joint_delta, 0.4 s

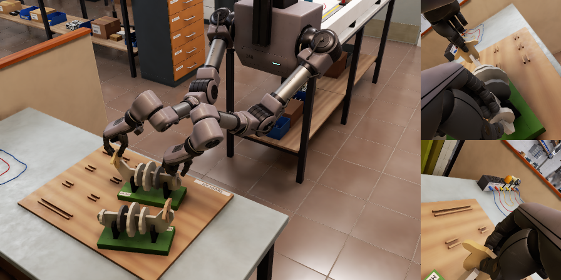R joints 55 -20 49 -51 -88 64, 703 -173 179, 5 -9 -99, 56 -82 10, 2, tips 15 37 124, 21 56 124, 5 53 125, -12 42 56, -28 39 51. L joints 45 -16 77 25 -101 -48, 617 26 141, -2 -9 -100, -36 93 -7, 14, tips 15 -32 124, 22 -61 125, 5 -61 125, -11 -41 65, -27 -37 59. Torso joints 405. Base. Camera 1350 789 983, -63 -53 -56, -63 78 -3

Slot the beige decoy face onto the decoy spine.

R482499504493510508498t506535482i499484493m500480488r500501500l500501500 L488501500496506493499t500499500i500500500m500500501r500500500l499500500 T499 B500500500
